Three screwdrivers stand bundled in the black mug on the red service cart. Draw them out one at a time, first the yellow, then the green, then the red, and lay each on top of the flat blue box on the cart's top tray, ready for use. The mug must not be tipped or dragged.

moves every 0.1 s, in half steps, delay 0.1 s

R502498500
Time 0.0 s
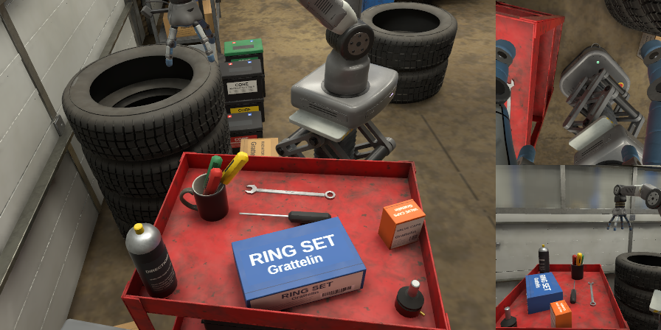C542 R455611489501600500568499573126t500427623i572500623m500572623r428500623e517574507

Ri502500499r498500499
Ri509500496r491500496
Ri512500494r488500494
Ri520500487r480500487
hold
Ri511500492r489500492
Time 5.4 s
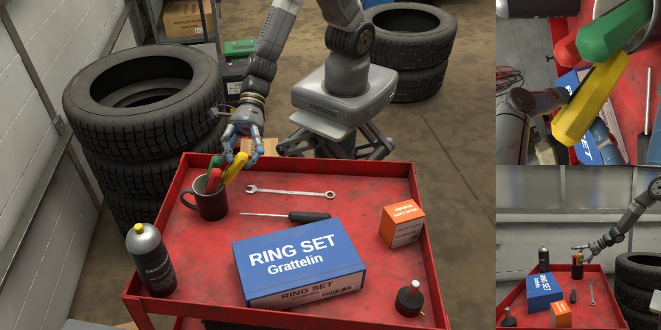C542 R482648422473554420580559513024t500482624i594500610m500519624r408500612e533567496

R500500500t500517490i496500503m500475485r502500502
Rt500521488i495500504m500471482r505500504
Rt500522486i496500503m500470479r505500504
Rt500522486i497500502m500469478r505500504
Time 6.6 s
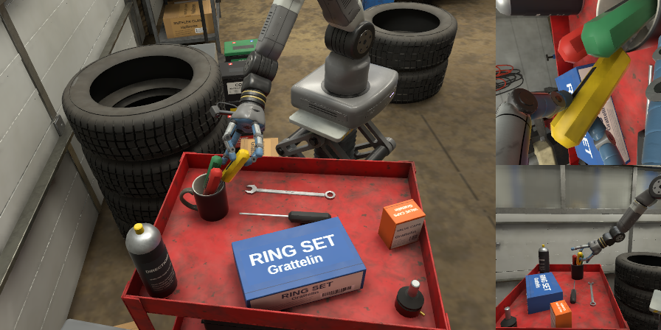C542 R483646422473554420579559514020t500484622i584500618m500517622r419500619e535566497

R543436501r504500502
R547424500500498502500
R544414497501496504500
R537420490504488511500
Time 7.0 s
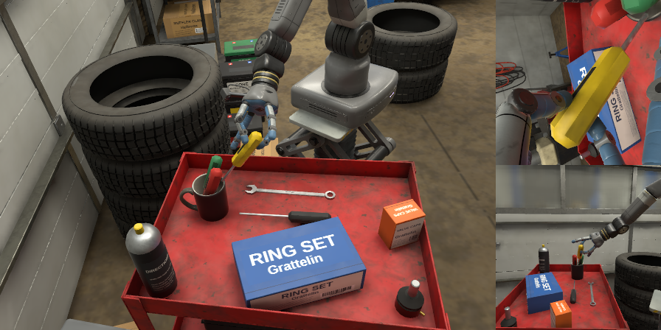C542 R491633422473554420579560514020t500484622i585500618m500517622r423500621e546560504

R528428480509478521500
R516448470515468532500
R506470460521458540500
R502490454525450548500
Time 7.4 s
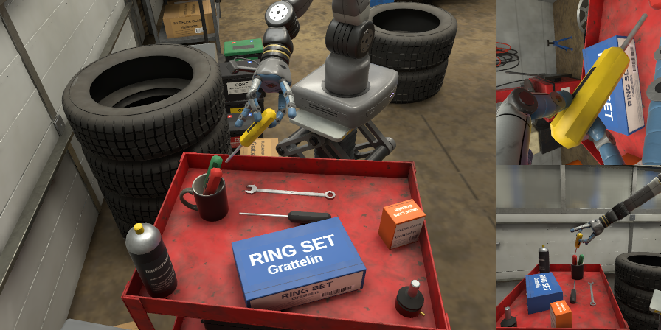C542 R498618417477556420566569529020t500484622i585500618m500517622r424500622e552558509

R500504451525448552500
R500514451524448554500
R502520451524446552500
R502526451525446552500
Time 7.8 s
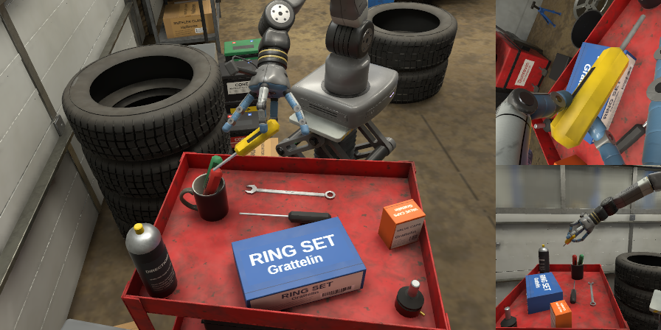C542 R498619407485564424520577561020t500484622i585500618m500517622r424500622e547560501

R500532451525448552500
R500536451524448552500
R502542451524448552500
R502550451524448554500
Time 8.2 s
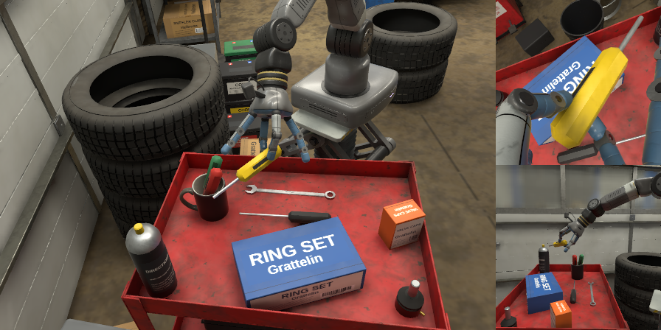C542 R498626396488573432464560571020t500484622i585500618m500517622r424500622e542566489

R502554453524448552500
R502560454523450550500
R501568457520454547500
R503572465516462537500
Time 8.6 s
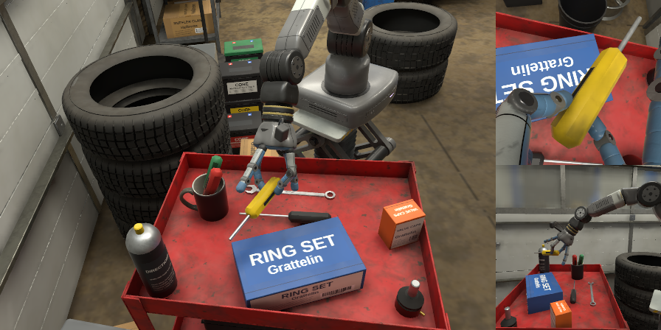C542 R498639386483579441421525556020t500484622i585500618m500517622r424500622e539576477

R503574475512472528500
R501570485508482519500
R501558494
R500544500500498502500
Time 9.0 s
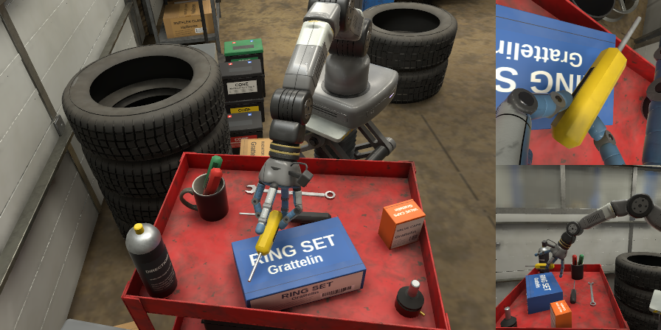C542 R498655379478581445407501538020t500484622i585500618m500517622r424500622e538585469

R498526502
R498512502
hold
hold
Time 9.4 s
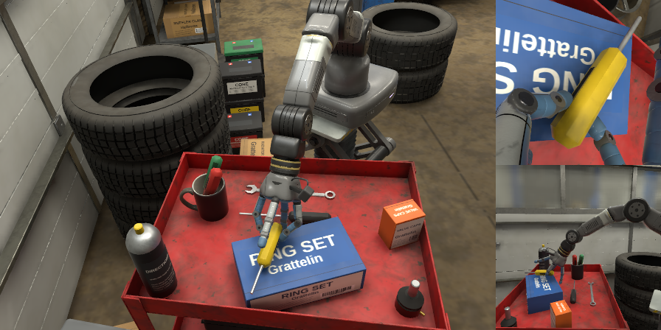C542 R498663379478581446407500537020t500484622i585500618m500517622r424500622e538589467

hold
hold
hold
R501496504
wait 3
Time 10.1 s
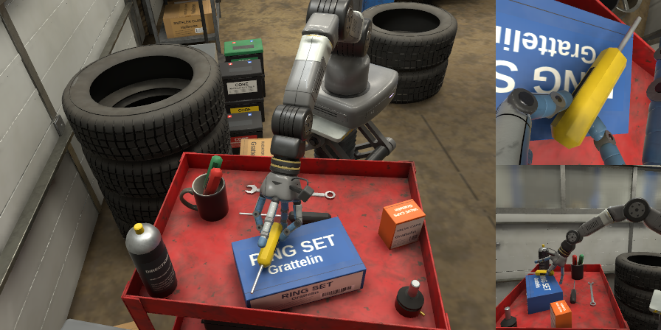C542 R498663380478581446407500537020t500484622i585500618m500517622r424500622e538588467

R500500502
R500504502
R500508502
R500508502
R500508502
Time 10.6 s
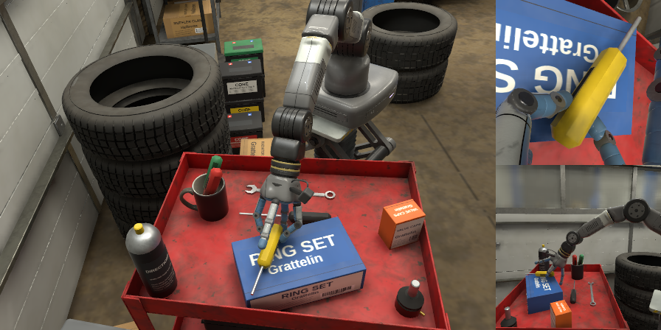C542 R498664380478581446407500537020t500484622i585500618m500517622r424500622e538589467

R500508502
R500508502
R500508502
R500508502
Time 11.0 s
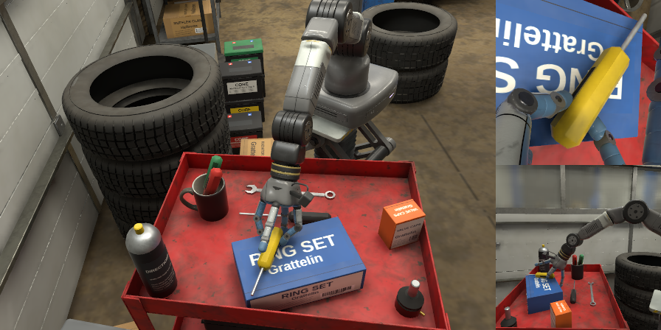C542 R498667380478581446407500537020t500484622i585500618m500517622r424500622e537590466

R500498502
R500496502
hold
hold
hold
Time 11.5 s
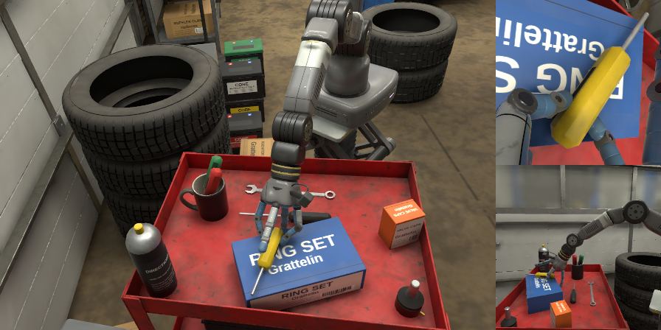C542 R498667380478581446407500537020t500484622i585500618m500517622r424500622e537590466

hold
R500498500t500520488m500472482r501500500
Rt500510495m500486493
Rt500499500m500501500r499500500
Rt500497500m500502500r499500500
Rt500496500m500504500
Rt500493500i504500497m500506500r493500496
Rt500494501i505500496m500506500r489500493
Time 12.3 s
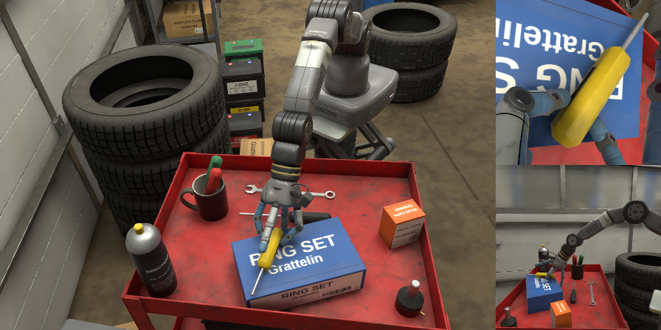C542 R498667380478581445407500537026t500481622i585500618m500520623r424500622e537590466

Ri504500497r486500491
Ri509500493r489500493
R501490504r492500494
R501478506498502500500t500497500i507500495m500503500r494500495
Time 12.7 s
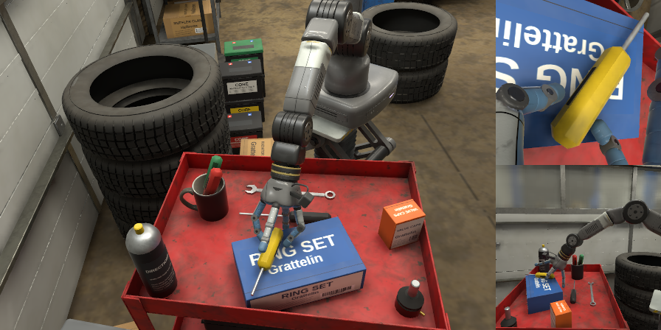C542 R498667380478581446407500537037t500475623i588500615m500526623r410500614e537590466

R500460510497504497500t500496500i503500497
R499442516496506493500i503500497
R494422528494512483500
R486408540490522472500
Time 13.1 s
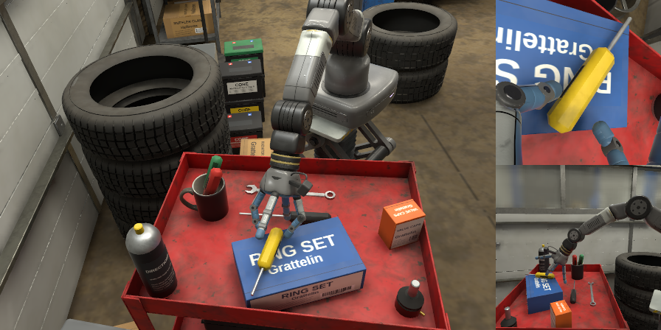C542 R498659381479580445408503539043t500472623i594500610m500528623r407500611e538585469

R479408554487532458500
R471410564482540447500
R466422569479546441500r497500497
R467434573478550435500
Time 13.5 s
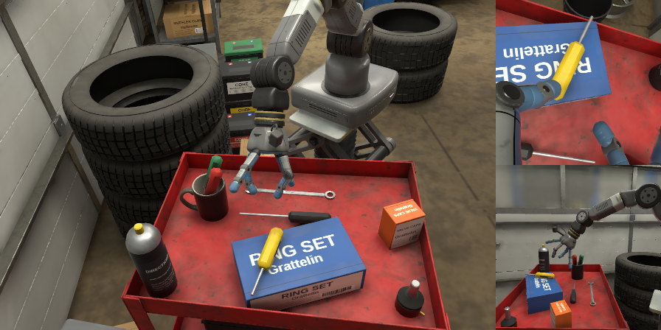C542 R494640392489579440425533557044t500471623i596500608m500528623r407500611e537574481

R465448575477552433500
R465462575477550433500
R465478573475550434500
R467490573476552436500
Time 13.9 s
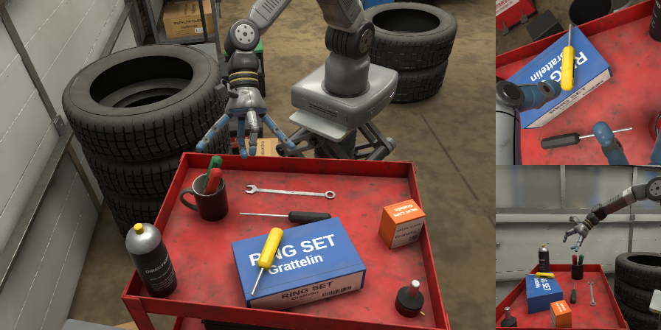C542 R487628408501570428476570568044t500471623i596500608m500528623r407500611e534568493

R467502573477552433500
R467514573477550433500
R467530573477552433500
R467542573478552435500
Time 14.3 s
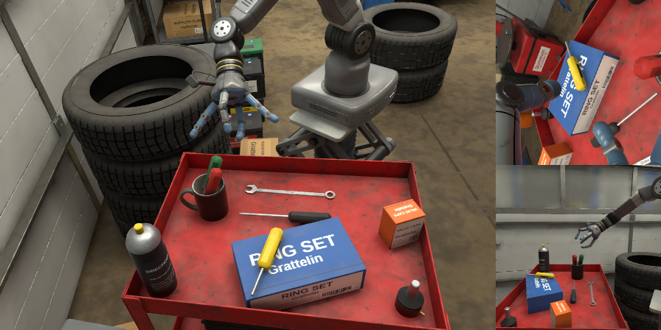C542 R480628423501554416538577551044t500471623i596500608m500528623r407500612e532566502

R470554568478548437500
R470568562479546441500
R474568542481538451500
R481560525486530462500
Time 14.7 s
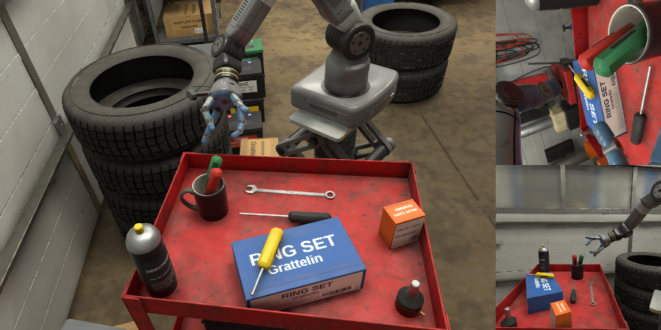C542 R473639438491541409583553516044t500471623i596500608m500528623r407500612e525568506

R488542509493520477500
R493524495497510488500
R498512492
hold
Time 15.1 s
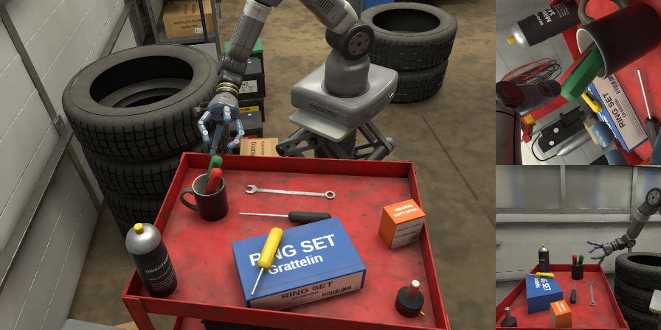C542 R469649441484537408593536498044t500471623i596500608m500528623r407500612e518574506

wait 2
R500498500
R500498498
R500500492500502500500
R500504482500506500500
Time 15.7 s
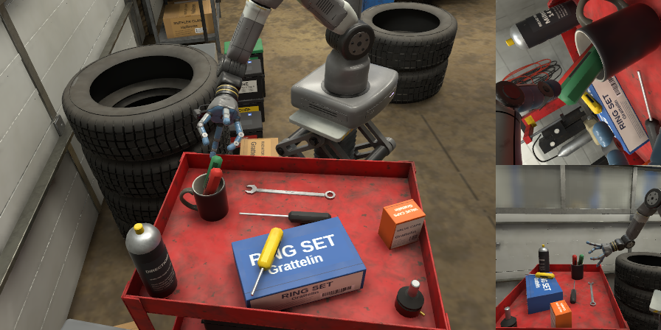C542 R469650440484537409593535497044t500471623i596500608m500528623r407500612e518574505

R500508471498508500500
R498510464498508500500
R495510460500506500500
R494512460500504500500
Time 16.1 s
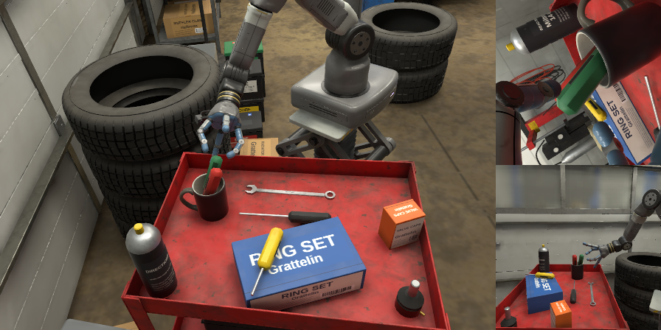C542 R469651435479536409593536493044t500471623i596500608m500528623r407500612e518575501

R495510466
R497508476t500501500m500499500
R497504484t500506498i498500502m500492498r498500498
R498502492t500502500i500500501m500498500r497500497
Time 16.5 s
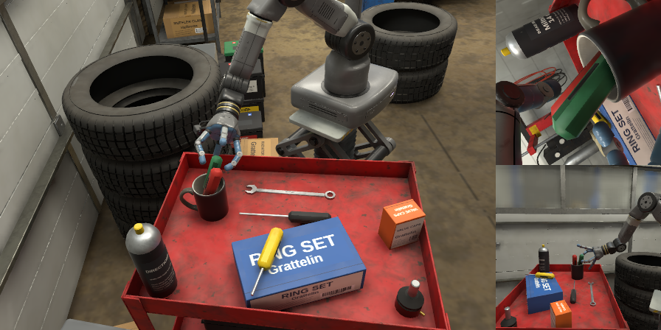C542 R467654427478536409593536491043t500472623i596500608m500528623r407500612e516579496

Rt500507498i497500502m500490497r498500498
R500498500t500499501i500500499m500502501r497500497
Rt500505501i501500499m500495501r496500496
Rt500509501m500492502
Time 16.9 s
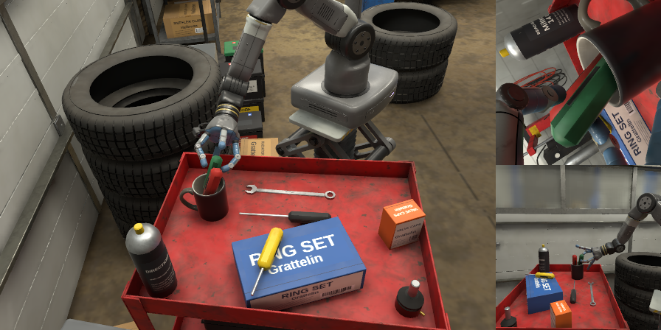C542 R467655426478536409593536491033t500476622i593500612m500523622r408500612e516579496

Rt500505500m500496500
Rt500508497i501500499m500488495r497500497
Rt500515491i499500501m500477486r499500499
Rt500522485i496500503m500468477r502500501
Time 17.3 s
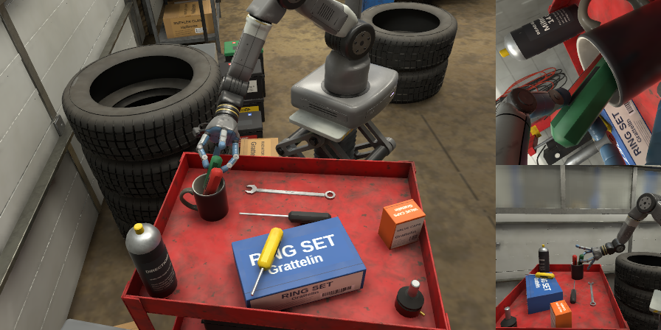C542 R467655426478536409593536491023t500482623i594500611m500518623r408500612e516579496

Ri495500504m500470479r503500503
Rt500521487i494500504m500469479r503500503
Ri495500504r502500502
Rt500520488i495500504
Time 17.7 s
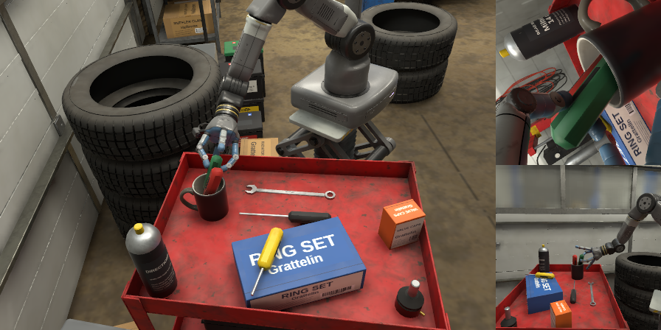C542 R467655426478536409593536491020t500484621i588500615m500517622r412500616e516579496

Ri495500503r502500501
R502496502i498500501r502500501
R504490501i499500501r503500502
R509480502i497500501r504500502
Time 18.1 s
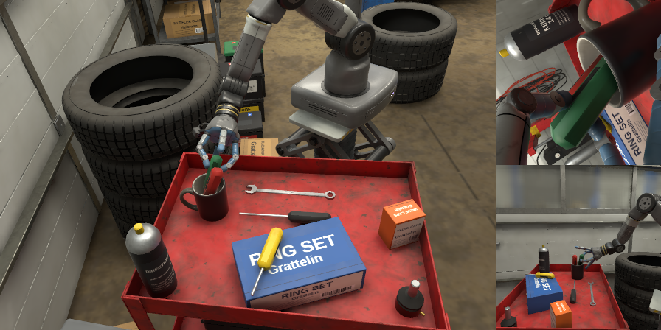C542 R467654426478536410593535491020t500484622i583500618m500517622r416500618e517579496

R515466505i498500501
R522450506
R528434506i497500501r503500501
R532420505r504500502
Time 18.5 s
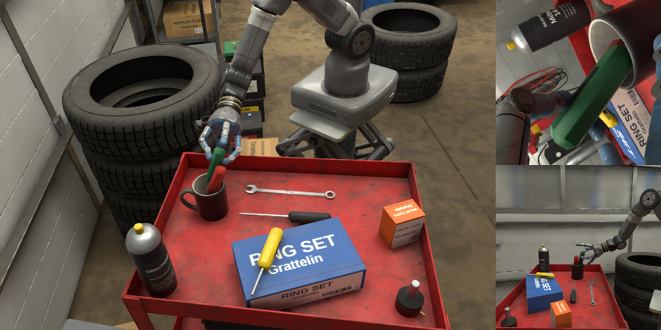C542 R470648427477536409593536491020t500484622i581500619m500517622r419500620e521574498

R534408507
R534400505500498502500i497500501r503500501
R533402501502494508500
R531412493505486513500
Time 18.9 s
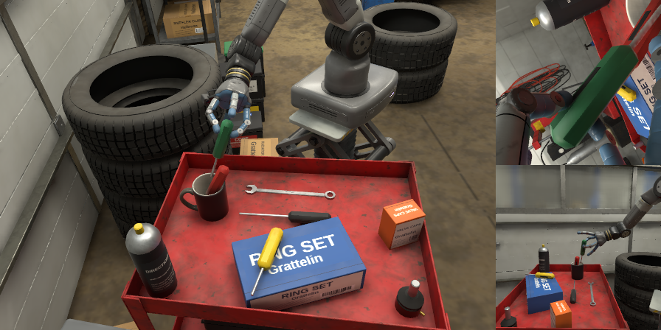C542 R477629428477536410593536491020t500484622i577500621m500517622r423500621e535563505

R529428482511474522500
R531448471515464534500
R532470460520454545500
R533488454523446550500
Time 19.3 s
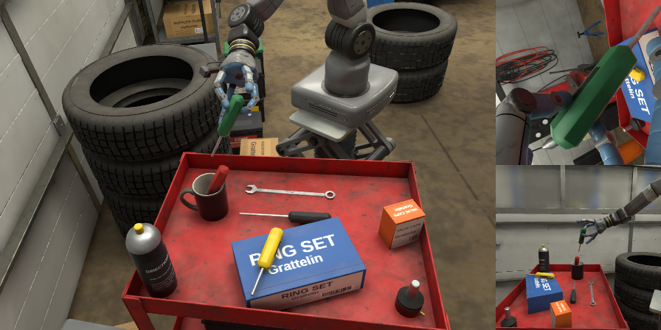C542 R483614425487540409585551511020t500484622i576500621m500517622r425500622e543560508

R532502450524444552500
R534510450524444552500
R535516452522444555500
R535522452522444555500
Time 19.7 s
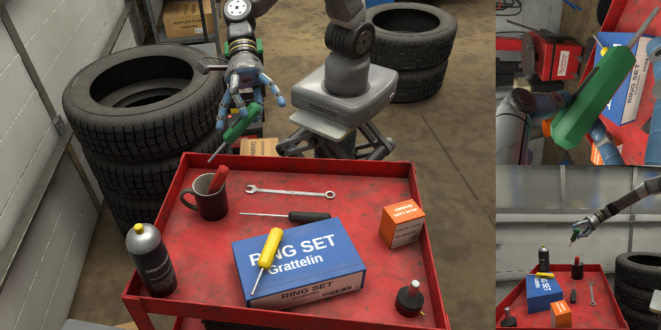C542 R491614414505555417548572550020t500484622i576500621m500517622r425500622e539562502

R535526452524446552500
R537530451524446552500
R537534451524444554500
R537540451524444554500
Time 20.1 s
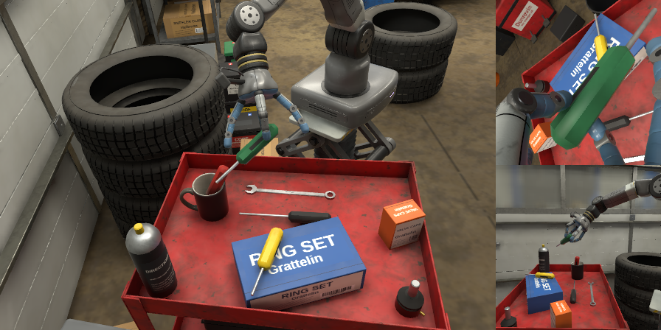C542 R499620404512572432492569572020t500484622i576500621m500517622r425500622e537567492

R537544451522446553500
R539548451522446553500
R539554451524446554500
R535560454523448550500
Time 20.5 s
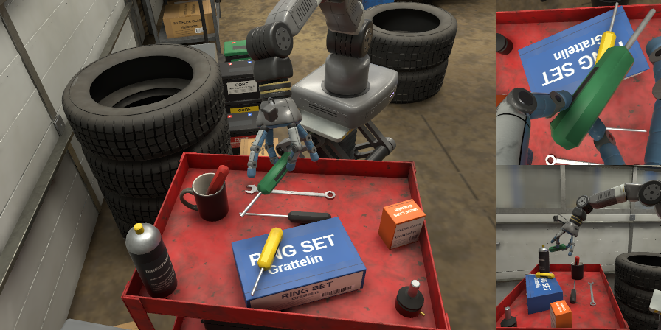C542 R507632392503588453433537565020t500484622i576500621m500517622r425500622e540576476

R532568458520454545500
R526574468514464536500
R516578480509476525500
R508576490505486513500
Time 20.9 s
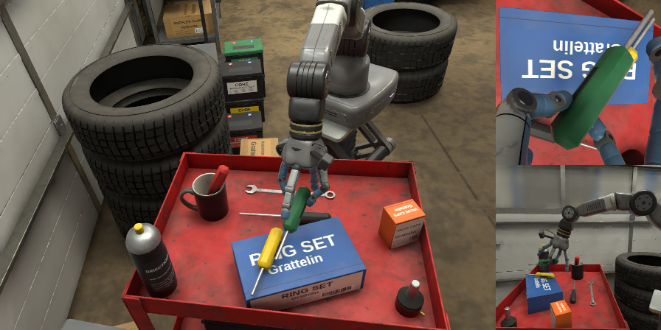C542 R513646384489593464410506544020t500484622i576500621m500517622r425500622e543584468

R503568497501492506500
R502554502
R500534502
R500518502
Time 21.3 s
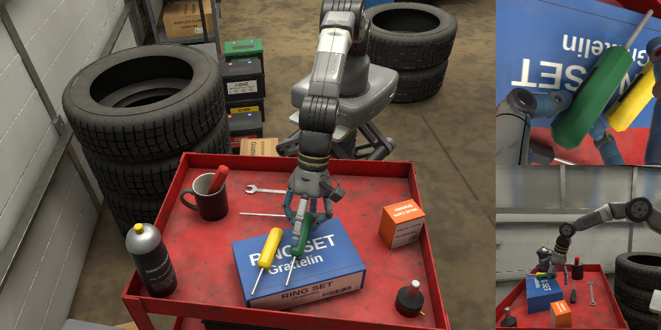C542 R514662383486593465407499537020t500484622i576500621m500517622r425500622e544589464

R498506502
hold
hold
hold
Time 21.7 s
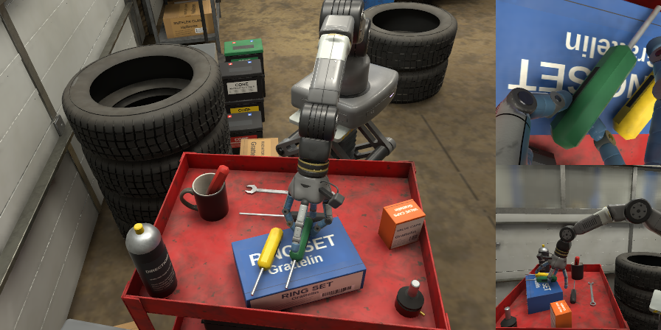C542 R514664383486593465407500537020t500484622i576500621m500517622r425500622e543590464

R500500502
R500506502
R500508502
R500508502
R500508502
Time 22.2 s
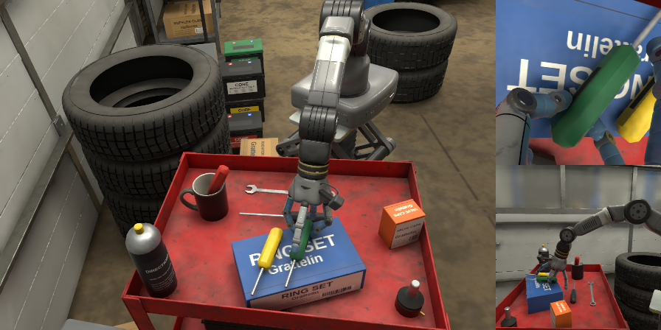C542 R514666383486593465407500537020t500484622i576500621m500517622r425500622e543590464

R500510502
R500510500
R500496502
hold
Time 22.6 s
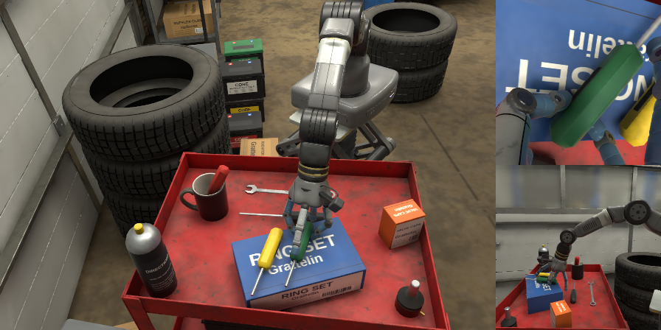C542 R514667383485593465407500537020t500483622i576500621m500516621r425500622e543590463

hold
hold
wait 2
R498498500t500515492m500479488
Rt500504498m500495498
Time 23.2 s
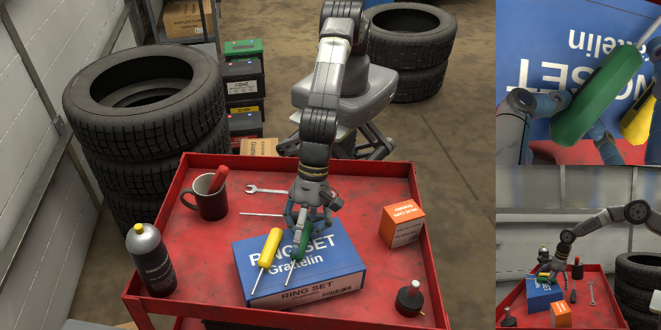C542 R514667383486593465407500537020t500483622i576500621m500516621r425500622e543590463

Rt500499500m500501500
R500498502t500497500m500503500
Rt500495500i503500499m500506500r497500499
Rt500494500i511500494m500507501r489500494
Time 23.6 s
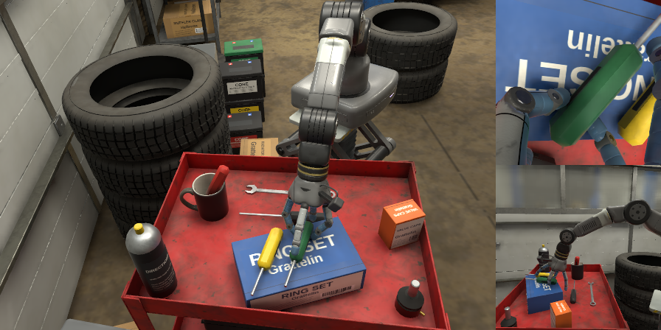C542 R514667383486593465407500537025t500480623i576500621m500518622r425500622e543591463

Ri514500492r486500492
Ri514500491r486500491
R500494502i510500493r489500492
R501484504i507500495
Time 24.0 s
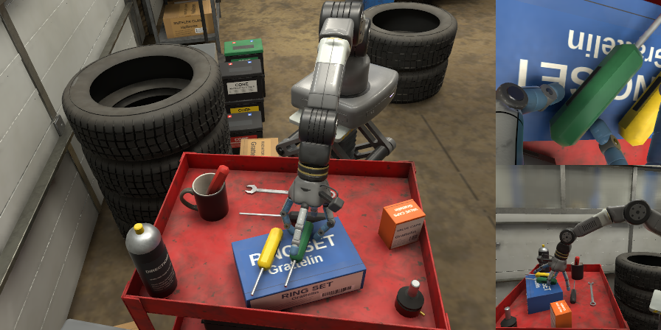C542 R514667383486593465407500537036t500475623i589500614m500525623r412500614e543591463

R499472506500502498500t500497500m500504500r496500497
R494454511501506496500
R486438519501514494500i501500499r499500499
R472428533499526488500
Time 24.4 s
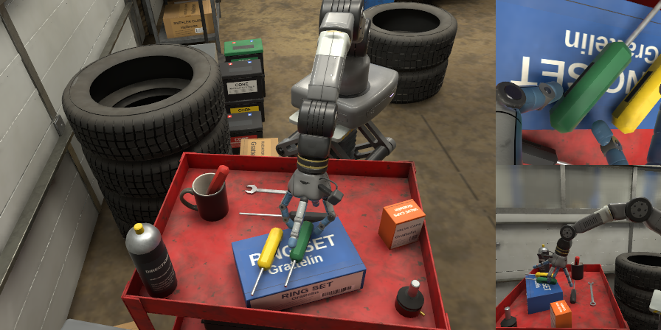C542 R514661384486593466408501539042t500472623i595500610m500527623r404500609e543588465

R454426545500540480500
R437432557502556471500
R423440568501568465500
R416450573500572463500
